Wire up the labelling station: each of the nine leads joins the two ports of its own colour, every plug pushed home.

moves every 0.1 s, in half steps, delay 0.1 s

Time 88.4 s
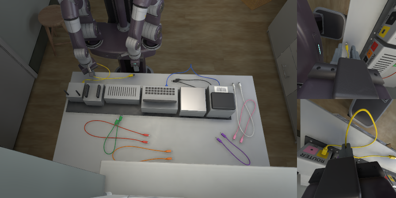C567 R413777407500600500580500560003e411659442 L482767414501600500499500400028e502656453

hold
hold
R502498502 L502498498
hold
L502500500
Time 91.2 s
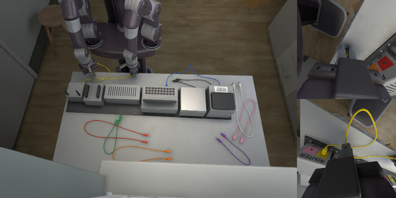C567 R413777407500600500580500560003e412659442 L476787412500600501527500404011e489664433

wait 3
R500476502500500500525 L500480500
R502454500500498500500 L498460498498504502500
R508446496498494498500 L496458494496516506500
R512450491498488496500 L493464488496528510500
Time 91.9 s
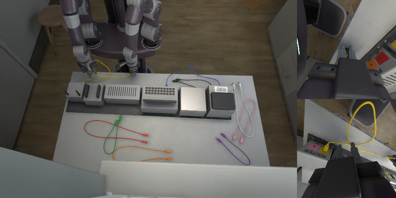C567 R413771407500600499579500561028e411657447 L475782412499600499525500403011e491662436

R513462487498476494500 L491468484495532512500
R515474487496468492500 L491468482495534512500
R515482487496464490500 L491468482493534512500
R515484485494464490500 L489468482491534512500
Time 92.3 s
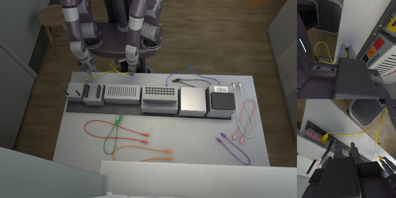C567 R417763404507600497564498577028e411655454 L473774408488599497498496400011e498658444

R515484485494464490500 L489470482491534512500
R515484485492464490500 L489470480491534512500
R515486485492464490500 L489472478489534513500
R517486485490466490500 L489474477489534513500e506496506
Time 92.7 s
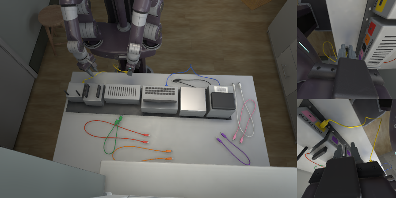C567 R420760401515599494541499591028e411655455 L471767404478597494473488404011e501658448

R517486485490466490500 L489476475488532511500e502494498
R515486485490464492500 L487476473486532511500e502494496
R515486485488464493500 L487478471484532511500e502498496
R517486485488466493500 L487480471484532511500e502500494
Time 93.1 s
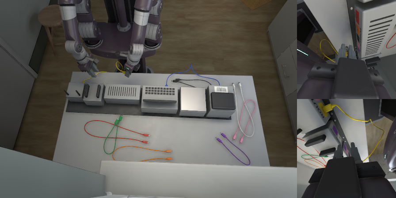C567 R423757397523597491516505599028e411655454 L468762398468594491453476415011e502657448

R517486485486466493500 L487480471482532511500e500500490
R517484487486466493500 L487482471482532511500e499500488
R517484485486466493500e500498496 L487484471482532509500e499504486
R517484485486466493500e500498494 L486484469480530509500e499506488
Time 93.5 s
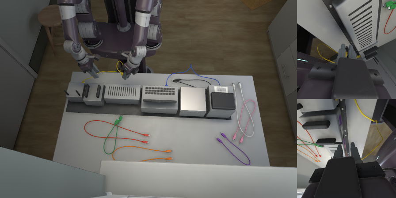C567 R427754394531594488490515598028e411655454 L465759391459590488436462433011e502657445

R515486485484466493500e500500496 L486484469480530509500e499506488
R515486485484466493500e498500496 L485484469480530509500e499508484
R517484485482468493500e500500496 L485484469478530509500e499508482
R517484487482468493500e500498496 L486484469476528509500e501506484
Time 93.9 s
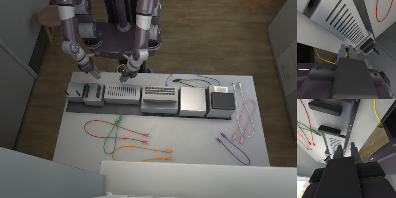C567 R431751391539591485468528590028e410655453 L462756384450585486426450455011e502658442

R515486487482468495500 L489484471476528509500
R515484485480468495500 L487484471476528509500
R517484485480468495500 L486482469476528507500
R517484487480468495500 L486484469476526507500
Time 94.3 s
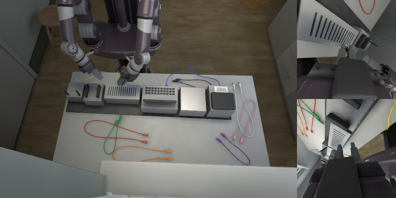C567 R434748388545588483451540577028e410655452 L459753378442580483423440477011e502660439

R515484487478470495500 L486484469474526507500
R515484485478470495500 L487482471472524509500
R515484485478470497500 L487482471472524507500
R517484487476470497500 L487484471474524507500
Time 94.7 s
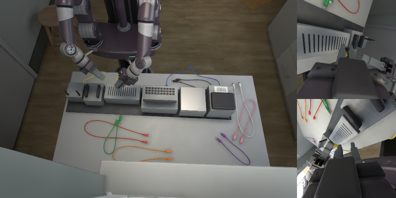C567 R437745384553583481435554554028e410656451 L456749371434572481426434507011e502662434

R517486487476472495500 L489484475476520507500
R517486487476472495500 L491486480480516505500
R519488487474472497500e499500486 L495492488488508503500
R519492487474472497518e499500486
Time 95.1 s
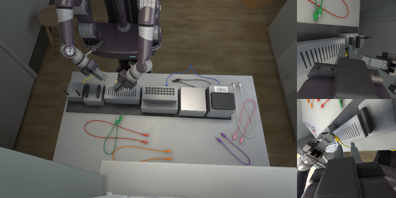C567 R441742381560577478428564528028e410656449 L454747366429567480430433525011e502664431

R519496487474472497500e499504484
R522500489474474497500e499506484
R522502489472474497500e501506484
R520506491472474497500e499506482
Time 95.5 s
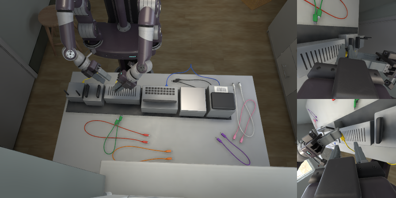C567 R445742378565572476426568504046e410657446 L454747366429567479430433525011e502664431

R518508495474478497500e499506482
R514508497478482499500
R508504500488490501500
hold
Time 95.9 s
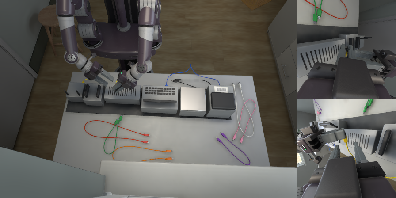C567 R449744376570567475428567480046e410658442 L454747366429567479430433525011e502664431

hold
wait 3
L500498504
hold
R500498504
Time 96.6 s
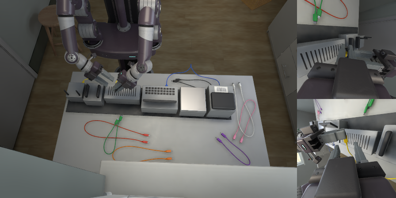C567 R449744376570567475428567480046e410658442 L454747366429567479430433525011e502664431

hold
hold
R512510495496496500484
R524520491492494502500
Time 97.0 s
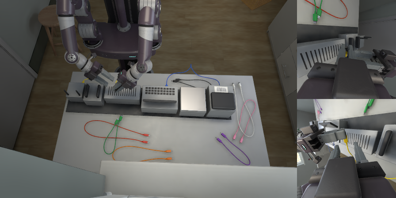C567 R449744377570567475428567480045e410658442 L454747366429567479430433525011e502664431

R527520489494494502500 L500498502500502500500
R523516489496496500500 L500498502
R520514491498498500500
R516512491
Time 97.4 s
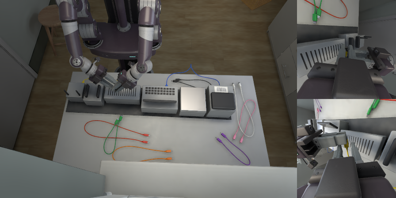C567 R455749374570567475429565474030e411660437 L454747366428567480430433526011e502664431

hold
hold
R500498502
R500498502498500500470
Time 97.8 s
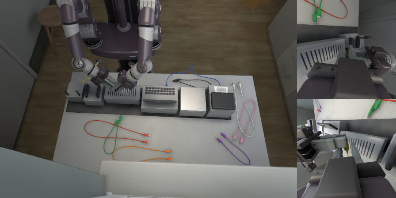C567 R456750373570567475428565474030e412661435 L454747366428567480430433526011e502664431

hold
hold
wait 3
L500498502500500500514
hold
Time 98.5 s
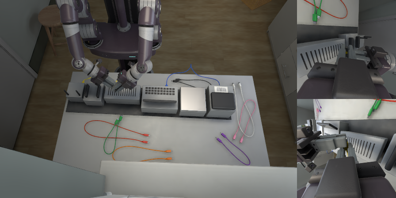C567 R456750373570567475428565474013e412661435 L454747366428567480430433526011e502664431

hold
hold
L506492504
L520480505
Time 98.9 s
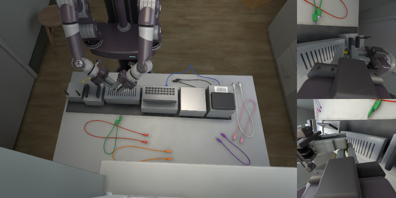C567 R456750373570567474428565474013e412661435 L454746366428567480430433526025e502664431

L534464506496500500500
L543454510490500502500
R504502510504502504500e500502500 L541456510486500505500e514480533
R513508521509504514500 L532464508486500505500
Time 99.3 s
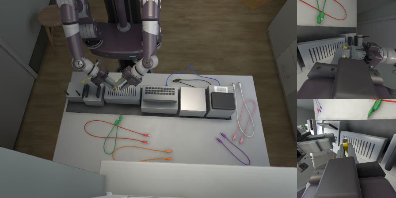C567 R456750373569568475428564475013e413661436 L462738367427564476432433530025e505661438

R519514531513504521500 L528480509488504501505
R522518539515506527500 L533500514490508490500
R524520543517506531500 L541514518489514482500
R524520545517506531500 L549522524487518477500
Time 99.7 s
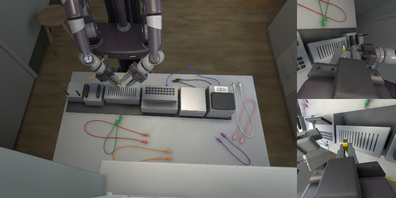C567 R461754381553582481416551484013e417658440 L470737370429566474430440539030e507659441

R524520545517508531500 L555524525485522473500
R524520545517508531500 L557524525485524473500
R524518543515508531500 L557524525487524473500
R524518541515510531500e518502499 L557526527489524473500e508480498
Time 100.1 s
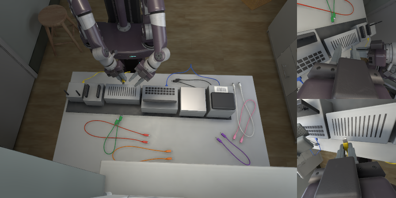C567 R466759390532594489405531494013e423657441 L482743375438576478429459557030e508659444

R526518541515510531500 L557524527489526473500
R528518539515510531500 L557526525489528473500
R532518535511510529500 L559524525491528472500
R540518532509508526500 L559524527491528474500
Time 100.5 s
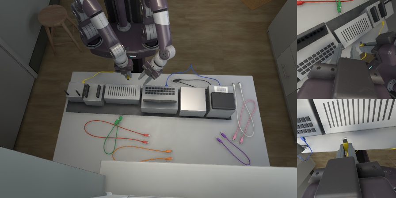C567 R473763398508600497400508503013e432660439 L495748380450585482436477573030e510657444

R555520525507506518500 L557524527493528474500
R575524516 L557524527493528474500
R584528506 L557522525495528474500
R584528496 L557522525495530474500
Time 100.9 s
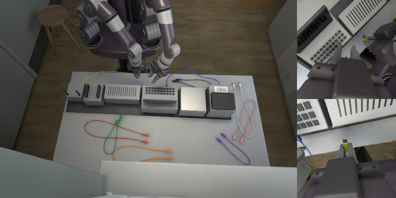C567 R488768401499600500400499506013e446667435 L508753386462591486450492586030e511657445

R567530487 L557522525497530476500
R543538482 L559524527497532476500
R519538481 L557522525499532476500
R505536480 L557522525499532476500
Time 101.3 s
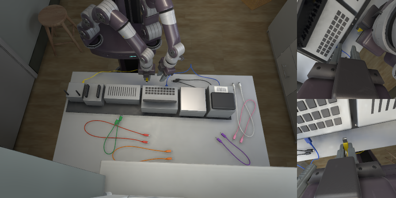C567 R498776398499600500400499505013e455675430 L521758391475596491471501596030e512657444

R499526486500500498500 L557522525501532476500
L557522527501532478500
R498500500 L559520527503532478500
L559520527503532478500
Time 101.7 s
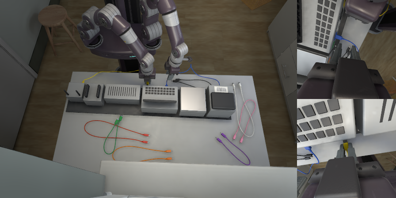C567 R499780396500600500400500505013e456677428 L532763396486599496492503600030e514658443

L553518524503528480500
L541514520503524484500
L527508513503516488500
hold
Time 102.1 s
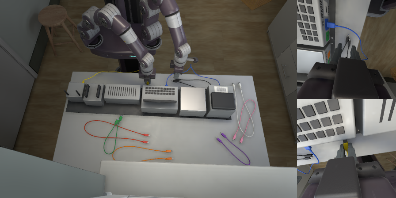C567 R498780396500600500400500505013e456677428 L543766400499600500513501599030e517659442

hold
hold
hold
hold
